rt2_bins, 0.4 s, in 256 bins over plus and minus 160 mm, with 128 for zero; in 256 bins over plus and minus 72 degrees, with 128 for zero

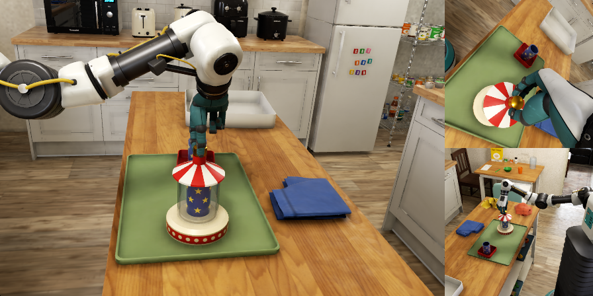R 522 -485 204, -9 -15 -98, 50 85 -17, 23, tips 16 26 125, 24 63 126, 7 65 126, -10 40 66, -21 39 60. Base. Camera 83 -1068 535, 59 69 -41, 77 -63 6

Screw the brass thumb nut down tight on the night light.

0 128 127 128 128 128 62 240 129 137 125 128 124 127 127 123 125 128 128 125 129 129 125 128 128 128
